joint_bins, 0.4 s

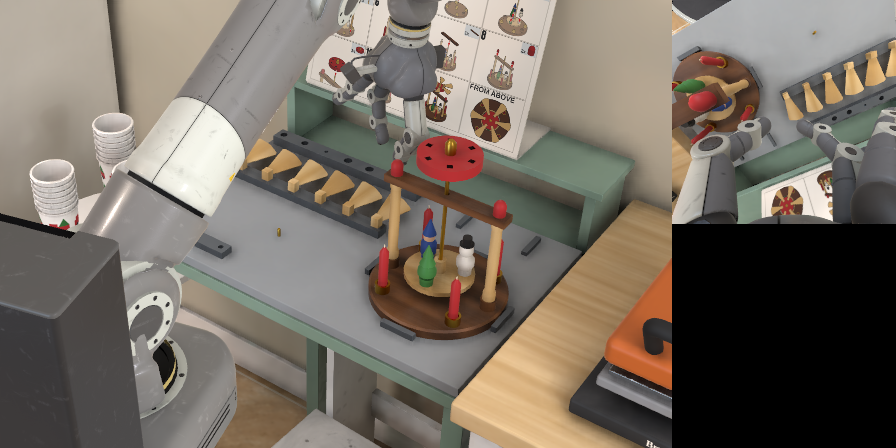R joints 22 48 21 72 -33 75 -70, 722 -89 199, 0 9 -100, 68 73 6, 34, tips 0 -30 175, 30 123 159, 0 28 178, -30 119 162. Torso joints 791. Camera -658 -502 1095, 76 28 -59, 35 -94 2

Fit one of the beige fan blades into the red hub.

128 150 136 119 117 124 79 58 128 128 128 128 128 128 128 128 128 128 127 129 128
